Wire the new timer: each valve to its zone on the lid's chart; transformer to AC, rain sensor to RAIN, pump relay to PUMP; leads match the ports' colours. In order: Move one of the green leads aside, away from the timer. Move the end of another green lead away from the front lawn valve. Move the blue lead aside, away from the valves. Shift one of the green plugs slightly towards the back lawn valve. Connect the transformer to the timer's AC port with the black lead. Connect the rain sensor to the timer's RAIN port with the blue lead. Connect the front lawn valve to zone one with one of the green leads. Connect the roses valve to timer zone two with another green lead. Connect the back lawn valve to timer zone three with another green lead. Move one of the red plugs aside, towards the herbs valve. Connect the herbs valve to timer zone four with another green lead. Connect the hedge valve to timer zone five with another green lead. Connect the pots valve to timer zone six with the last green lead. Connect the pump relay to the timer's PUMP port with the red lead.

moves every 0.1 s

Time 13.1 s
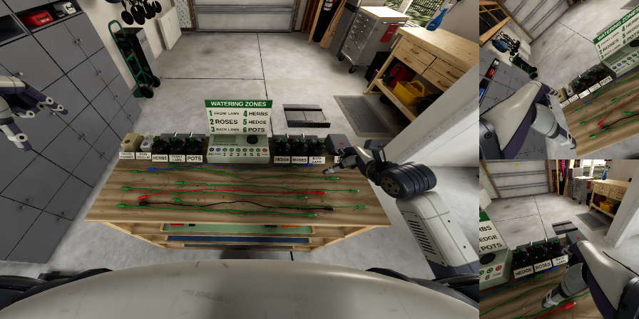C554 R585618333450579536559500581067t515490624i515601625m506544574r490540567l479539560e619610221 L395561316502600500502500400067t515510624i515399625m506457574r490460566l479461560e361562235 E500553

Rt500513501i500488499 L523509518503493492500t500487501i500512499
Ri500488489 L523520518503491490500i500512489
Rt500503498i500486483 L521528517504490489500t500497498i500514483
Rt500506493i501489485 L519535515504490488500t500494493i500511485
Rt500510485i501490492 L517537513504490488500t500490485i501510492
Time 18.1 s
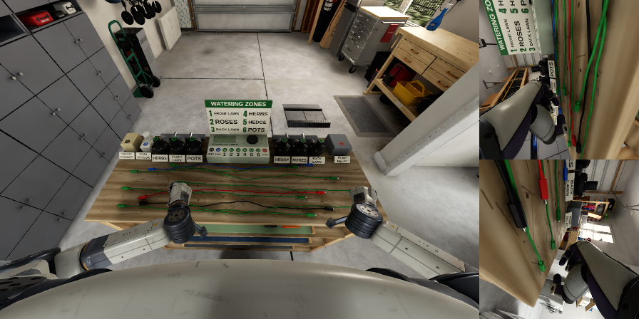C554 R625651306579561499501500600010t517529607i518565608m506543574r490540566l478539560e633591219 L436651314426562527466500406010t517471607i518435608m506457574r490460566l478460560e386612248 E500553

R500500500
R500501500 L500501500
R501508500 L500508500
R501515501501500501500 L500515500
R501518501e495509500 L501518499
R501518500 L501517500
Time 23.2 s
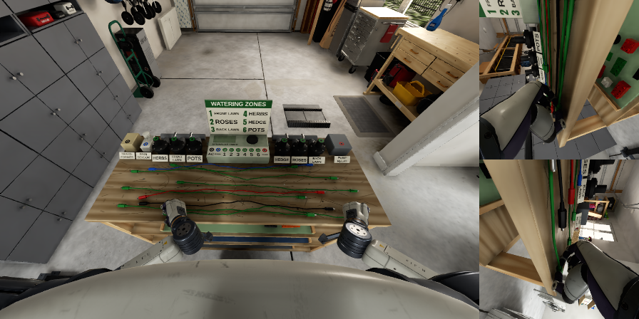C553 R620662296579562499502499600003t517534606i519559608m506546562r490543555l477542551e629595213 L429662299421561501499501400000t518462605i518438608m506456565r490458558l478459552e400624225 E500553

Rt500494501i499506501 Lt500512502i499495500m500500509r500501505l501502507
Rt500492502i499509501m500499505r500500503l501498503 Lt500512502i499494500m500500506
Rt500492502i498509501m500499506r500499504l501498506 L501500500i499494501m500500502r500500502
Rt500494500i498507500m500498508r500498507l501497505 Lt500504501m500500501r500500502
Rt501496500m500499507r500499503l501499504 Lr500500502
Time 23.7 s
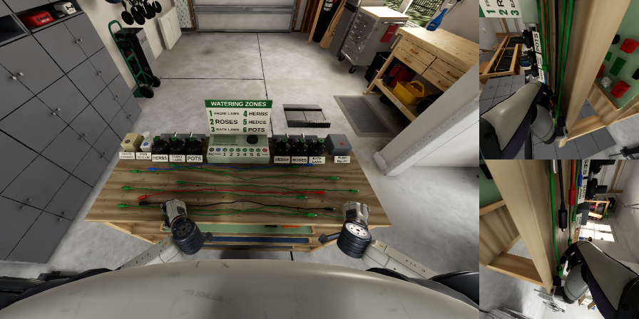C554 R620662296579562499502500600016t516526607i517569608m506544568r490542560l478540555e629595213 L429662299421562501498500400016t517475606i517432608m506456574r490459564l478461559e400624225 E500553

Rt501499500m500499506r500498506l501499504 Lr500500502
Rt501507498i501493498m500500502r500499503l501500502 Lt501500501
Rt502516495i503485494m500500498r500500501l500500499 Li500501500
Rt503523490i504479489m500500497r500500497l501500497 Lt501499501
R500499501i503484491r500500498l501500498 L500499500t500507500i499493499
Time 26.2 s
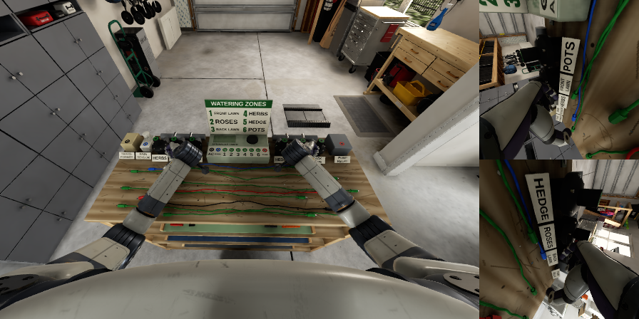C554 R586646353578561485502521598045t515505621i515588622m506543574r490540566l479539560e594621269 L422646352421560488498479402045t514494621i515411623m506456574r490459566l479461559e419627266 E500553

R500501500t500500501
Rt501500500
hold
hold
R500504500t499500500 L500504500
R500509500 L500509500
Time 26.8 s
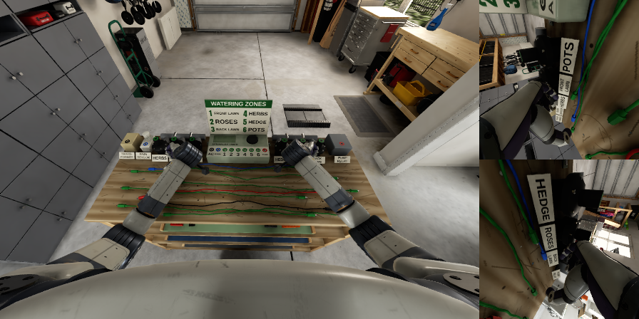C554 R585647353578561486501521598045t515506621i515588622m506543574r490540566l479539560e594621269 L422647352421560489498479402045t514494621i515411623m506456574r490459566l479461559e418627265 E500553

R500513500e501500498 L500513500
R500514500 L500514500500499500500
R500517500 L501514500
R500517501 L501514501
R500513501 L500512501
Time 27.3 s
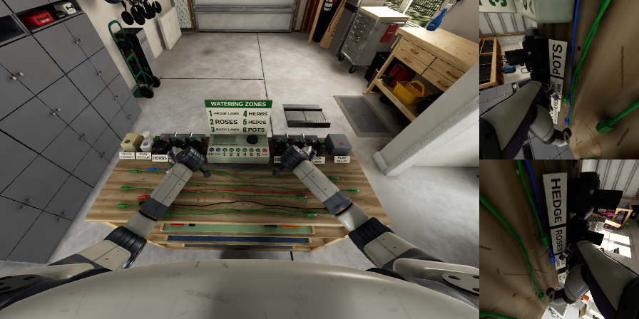C554 R585654353578561486501521598044t514506622i515587623m506543574r490540566l479539560e594622268 L423654352421560488499479402045t514494621i515411623m506456574r490459566l479461559e419628264 E500553

R500510501t499500500i500503500 L500511500
R500511500i502505500 L500509500
R501511500499500500500 L501507501
R501510495t501500500i503507500 L501504498
R501509489t500499500i504508500 L501502492
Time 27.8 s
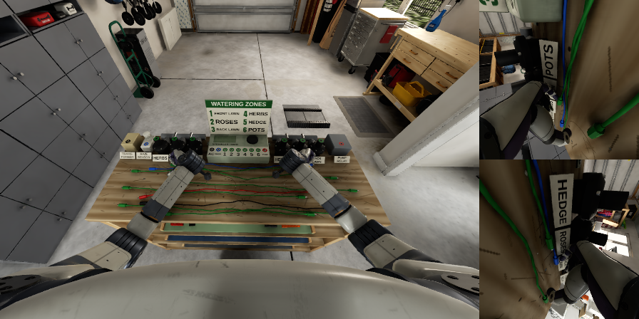C553 R586656353578561488501518598043t514506622i513584622m506543574r490540566l479539560e594623267 L423658352421561488499480402045t514494621i515411623m506456574r490459566l479461559e420629264 E500553

R500507482t500499500i504508500 L500501486e491501489
R500505477t500499500i505506500 L500500483
R500505473t500501500 L500500481
R500506472t500501500i507494501 L500499481
R501506475i508491502 L500500483
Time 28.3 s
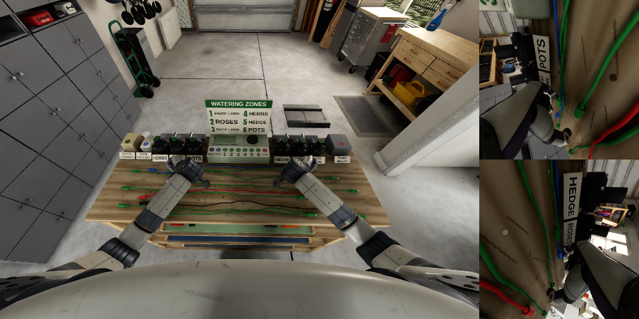C553 R585656342579561488501517599050t514506622i512599620m506543574r490540566l479539560e597624259 L423658343421560488499480402046t514494621i515411623m506456574r490459566l479461559e416630256 E500553

R501506480t501501498i506490503 L501500487t501498498i500504494
R501504488t502508491i503491502 L500498494t502490491i501512485
R501502494t502510486 L500495499t502488486i501512486
R502499497497500500500t501511488 L500492502501501500500t501490488i501510492
R502497499499500500500t501511493 L501491503503503500500t501492493i501509498
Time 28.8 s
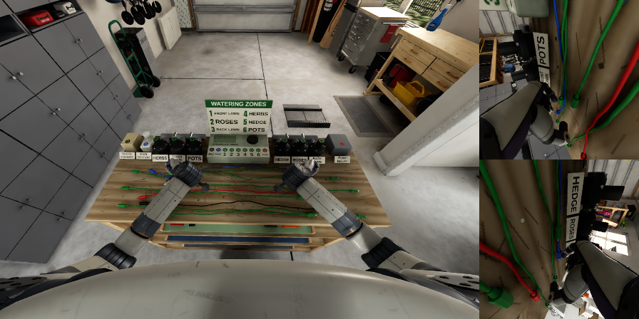C554 R585655337579561488501518598036t516516609i512592622m506543574r490540566l479539560e599624255 L422656339421561489498480402027t516482609i516425608m506456574r490459566l479461559e415630253 E500553

R503494502502500500500t501510497 L500491504505504500500t501490498i501511500
R503492504505500500500t500505498i501493500 L499492504506505500500t502490500i501505500
R502491505507499500500t501511496i502476496m500500498r500500498l500500498 L498492505507505499500t501495500i500501499
R502492506507499500500t502520492i504460488m500500497r500500497l501500497 L498493505507506499500t500498498i501507497m500500499r500500499l500500499
R502494507507499500500t500502501i500499488m500501500r500500501l501500500 L498495506507506499500t499502500i500502500m500501500r500501500l500500501
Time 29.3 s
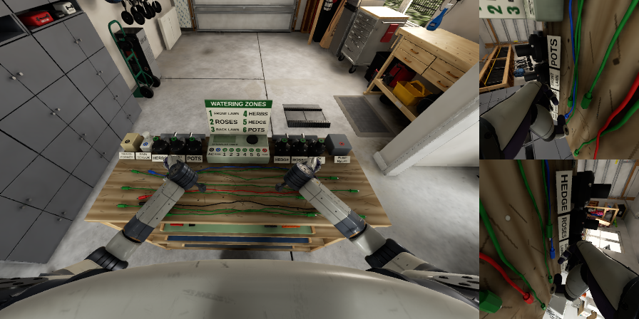C554 R586652339579561495500509600006t517533603i517565618m506543573r490540564l479539558e601623254 L422652342421562502490491401012t518472606i517434607m506456574r490459566l478461559e410629250 E500553

R503497508507499500500t500493503i500510489m500500502r500500502l500500502 L498497507506505500500t500499500m500500501
R503499508506499500500t499490505i500506495l500500502e506497500 L497498507506505500500t501494498i501506498m500500499r500500499l501500500
R503500507505499500500m500500501 L497500507505504499500t502484493i503515492m500500497r500500497l501500497
Rt500501500i501494499 L498500504503503499500t500500501i500499501m500499500r500500501l501500500
Rt501508497i501493497m500500499r500500499l500500499 Lm500500502l500500501
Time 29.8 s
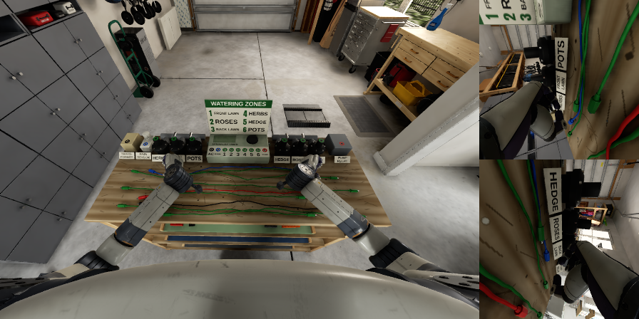C554 R587651343579562501499500600012t517528607i517566608m506543574r490540566l479539560e602622254 L421651345423562513482499402000t518463602i520446603m506457572r490460564l479461558e406627248 E500553

Rt502518492i503485492m500500497r500500497l500500498 Lt499508504m500500502r500500502
Rt500502499i500496499m500500499r500500499l500500499 Li499496501
Rt500493503i499505503m500500501r500500501l500500501
hold
R500500500 L499505501500497500500
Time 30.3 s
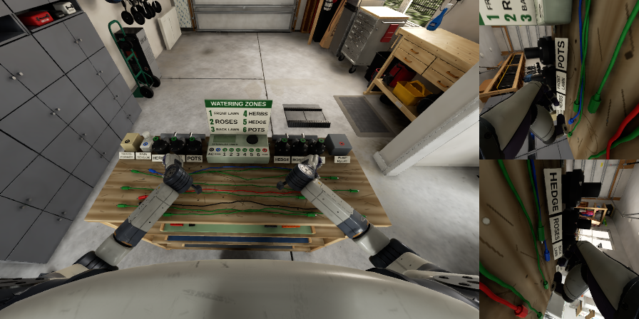C554 R587651343579562501498500600007t518531606i518563607m506543574r490540566l478539559e602622254 L421651345423562514482500402009t517470607i517435608m506457574r490460566l479461560e406627248 E500553

L499513503501492500500
L499518503501490501500
L499519502500490501500
L499516501500493500500
L500513501
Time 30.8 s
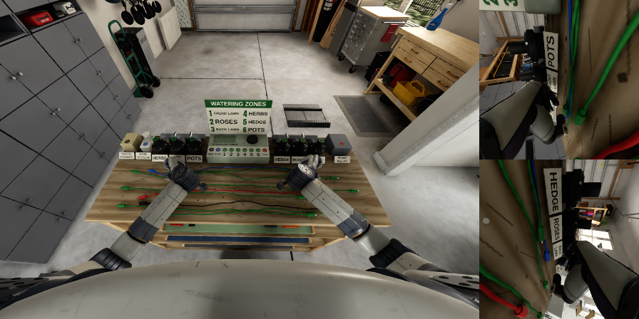C554 R587651343579562501498500600010t518529607i518565608m506543574r490540566l478539560e602622254 L420658346421561504495500400009t517470607i517435608m506457574r490460566l479461560e413630250 E500553

L500509503
L501505507
L501501513
L501500517
L500502515
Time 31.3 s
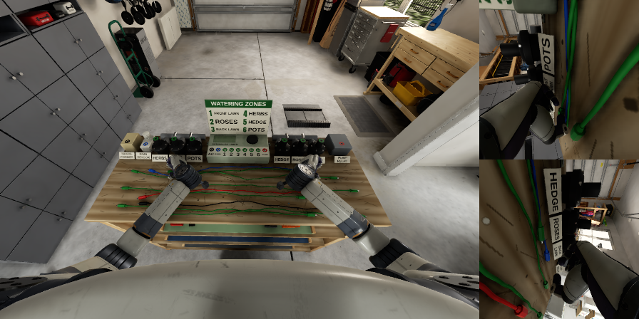C554 R587651343579562501498500600010t518529607i518565608m506543574r490540566l478539560e603622254 L420661351421561503496500400010t517470607i517435608m506457574r490460566l479461560e416630254 E500553

L500504508t500499500i500501500
L500505502t500495500i500505500
L500506498
L500506497i501505500
Li501506500
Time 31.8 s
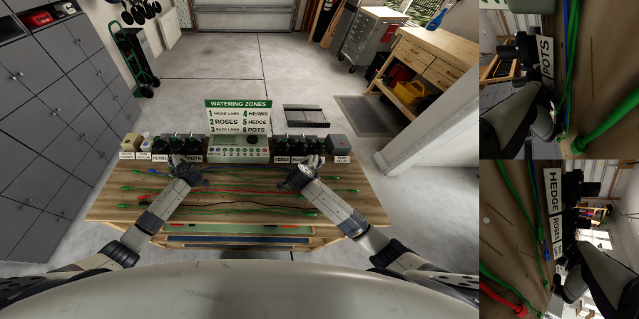C553 R587651343579562502498500600010t518529607i518565608m506543574r490540566l478539560e602622254 L420662353421561504496501400005t517467607i518438608m506457574r490460566l479461560e416630255 E500553

hold
Lt501502500i501504499
Lt502490494i503513493m500500498r500500498l500499499
Lt503479486i505522484m500500497r500500497l501500497
Lt504473480i506526478m500500497r500500497
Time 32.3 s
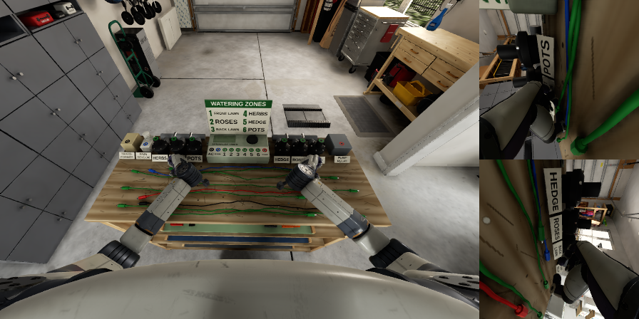C553 R587651343579562501498500600010t518529607i518565608m506543574r490540566l478539560e602622254 L420662353421562504496502400001t517465605i519440608m506457573r490460565l478461559e416630255 E500553

Lt504474482i506526479m500500497r500500497l501499497
Lt504473481i506528478m500500497r500500497l501499497
Lm500500497r500500497
Li507528478m500500497r500500497l500500498
L500501498m500500497r500499497l500500498
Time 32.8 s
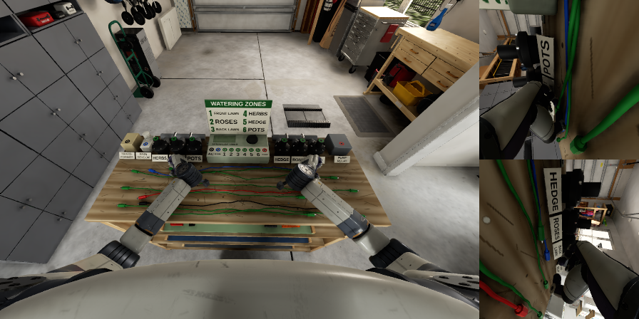C553 R587651343579562502498500600010t518529607i518565608m506543574r490540566l478539560e602622255 L420662353421562504496502400001t517463606i518439608m507457568r490460560l479460555e416630255 E500553

L501493497e496498501
L501482495499498501500i507529477m500500497r500499498l500499498
L500471491500495501500t504476482i507527479r500499498
L497470481500491500500t503480486i505524483m500500497r500499498l500499498
L492476469500487500500t502484489i504521486m500500497r500499497l500499498
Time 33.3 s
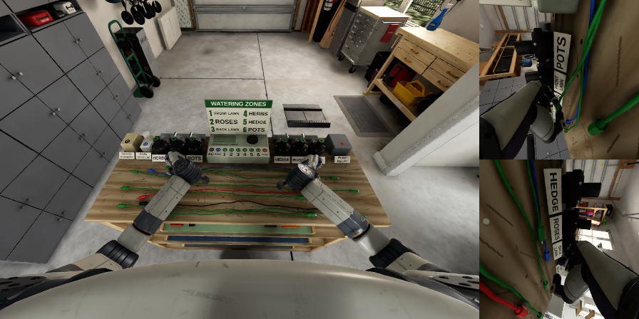C554 R587651343579562501498500600010t518529607i518565608m506543574r490540566l478539560e602622254 L420653348421561498503501400001t518464606i518439608m507457564r490459557l478459551e416630255 E500553

L488492465500485500500t502486491i504518488m500499498
L486511468500486500500t502483489i504520486m500498499r499499499l500499499
L487523477499489500500t502480487i504522484r499498500
L491526486499493500500t501483490i504519488
L494523493500496501500t501488493i503515491
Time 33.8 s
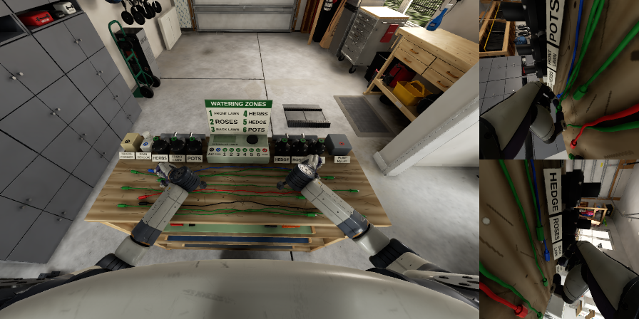C554 R587651343579562501498500600010t518529607i518565608m506543574r490540566l478539560e603622254 L415657334424562482523500403002t518464606i518440609m507455562r490457555l478458550e417632247 E500553

L497518497e499500497
L498512499l500500501
hold
hold
Lt501485491i503517489m500500501
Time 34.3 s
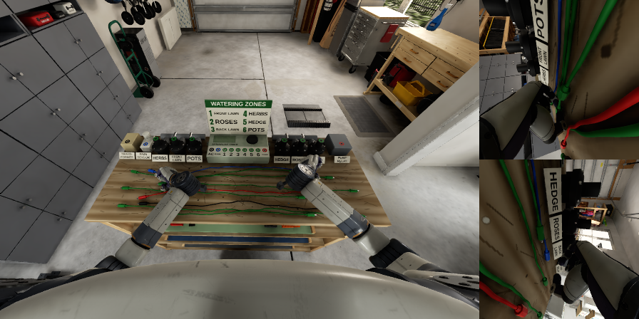C553 R587651343579562502498500600010t518529607i518565608m506543574r490540566l478539560e602622254 L413662333423561481524501403002t518465606i519441608m507455562r490456555l478458550e417632246 E500553

Lt501482490i503519487
Lt501491496i502510495
Lt501500500i501500500m500500499
Lt500503500i499498500m500500499
Lt500505501i499495500
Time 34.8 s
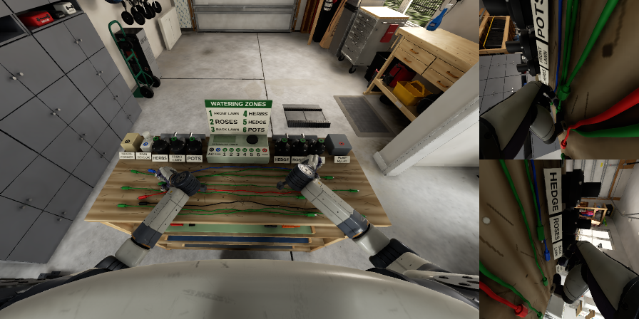C553 R587651343579562501498500600010t518529607i518565608m506543574r490540566l478539560e602622254 L413662333423561481525501403004t518466606i519440608m507455562r490456555l477458551e417632246 E500553

Lt499508501i498492500m500501503r500502502l500501501
Lt500508502i499492500m500501506r500501503l501502504
Lt500507501i499494500r500502507l501502506
Li499497500m500500506r500501504l501501503
L500501500i499501500m500500506r501503504l501502503
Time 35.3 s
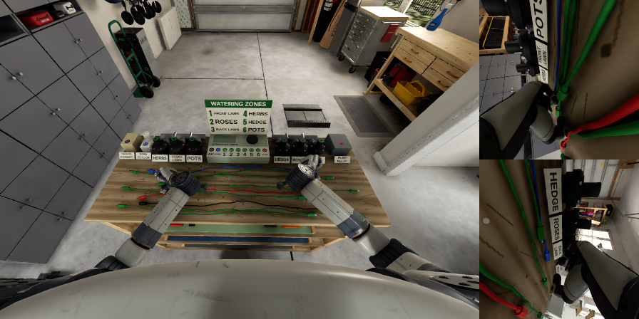C554 R587651343579562501498500600010t518529607i518565608m506543574r490540566l478539560e602622254 L413662333423561481524501403016t517475606i517431608m507456568r490459561l478460556e417632246 E500553

Li500502500m500500505r500502503l501501503
Lm500501504r500501503l501501504
Li500501500l500500502
Rt500499500i500501500 Li500501500r500499502l500500501
R500500501t499494500i499506500 L500495500t501497499i501504498
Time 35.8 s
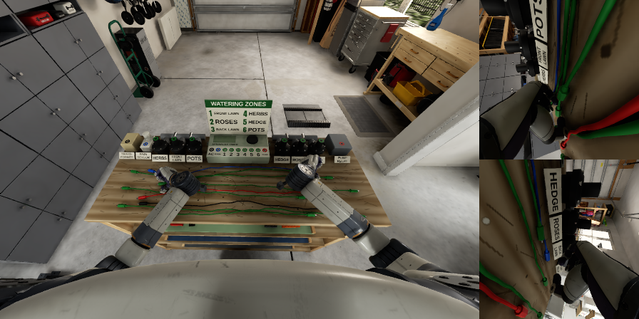C554 R587651343579562501498500600010t518529607i518565608m506543574r490540566l478539560e602622254 L413662333423561481524501403015t516475606i517433608m507457574r490460565l478461559e417632246 E500553

R500500503500501500500 L499485501t502487495i503513494m500500498r500499499l500499498
R500500505500502500500 L497474503500504500500t502477490i504520489m500500497r500500497l501500497
R500500506500503500500 L494466506500509500500t503477490i504519490m500500497r500500497l501499497
R500500506500503500500 L489464510500514500500t499507505i497490506m500500502r500500502l500500502
R500500506500503500500 L483465515500517500500m500500502r500500502l500500502
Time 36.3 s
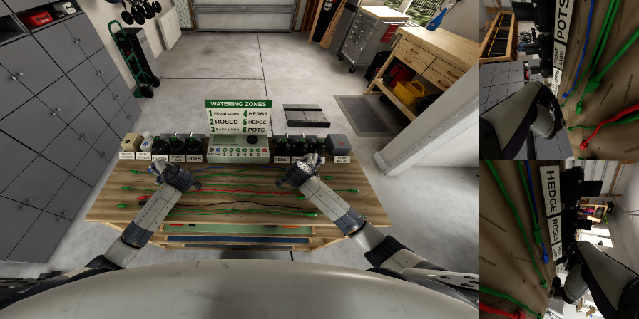C554 R587651345579562499502500600018t517523607i517571608m506543574r490540566l478539560e600623257 L411649336422561490513500401000t518460602i520447602m507457572r490460563l479461557e410630246 E500553

R500500506500503500500 L478473519500518500500t499511504m500500502r500500502
L484486515500512500500m500500501r500500501l500500501
R500500502 L493497507500505500500i500499500
L500500501
hold
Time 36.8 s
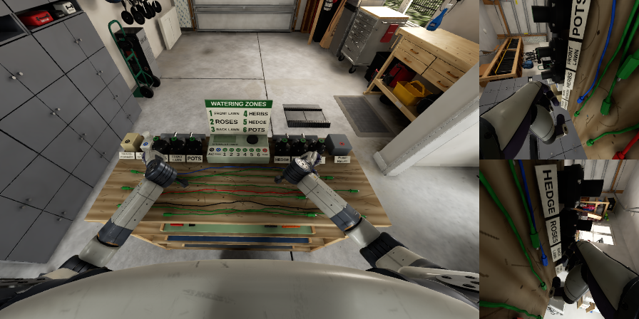C554 R587651347579562497505500600018t517523607i517571608m506543574r490540566l478539560e599623258 L405642342421561503496500400009t517470606i518436608m507457574r490460566l478461559e402625246 E500553

Rt500501499i500499499 L499501501500501500500
R500500502500501500500t500505498i501495498m500500499r500500499l501500499 L493507506500505500500
R500500504500502500500t500502500i500498500m500501500r499500500l501500500 L488513511500509500500
R500500506500502500500t500506499i501495499m500500498r500500498l501500499 L486516514500512500500
R500500506500502500500t500499501i500501501m500500501r500500501l500500501 L486516514500513500500
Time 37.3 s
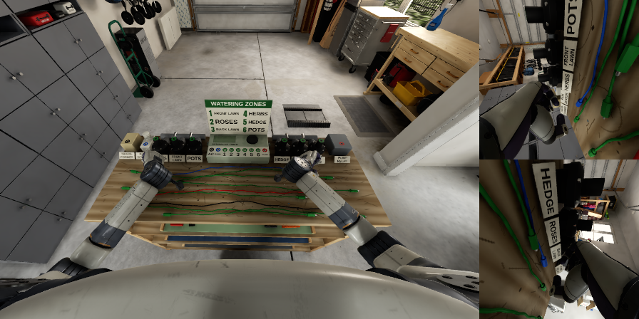C554 R587651348578562495507500600013t517527606i517567607m506544573r490540565l479539559e598624260 L401646346422561512485500401009t517471606i518436608m507457574r490460566l478461559e397622244 E500553

R501500505500502500500 L487514512500512500500
R501499504500502500500r500500501 L490511509500509499500
L495506505
R500500501 L498502502
hold
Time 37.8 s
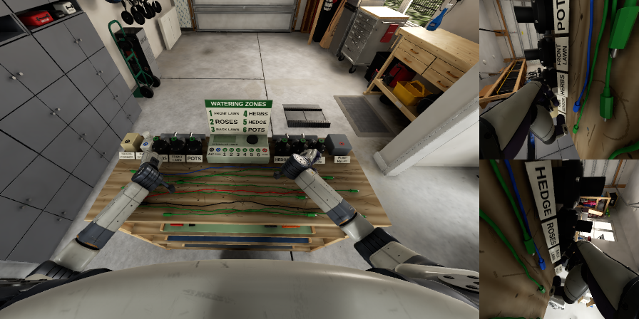C554 R588651349578562493509500600015t517526606i517568608m506543574r490540566l479539560e596624262 L397651350424562521473500404009t517471606i518436608m507457574r490460566l478461559e392619242 E500553

hold
R499508500 L500507500
R499516500 L499515501500501500500
R499520500 L500519501
R500518500500500499500 L500518500
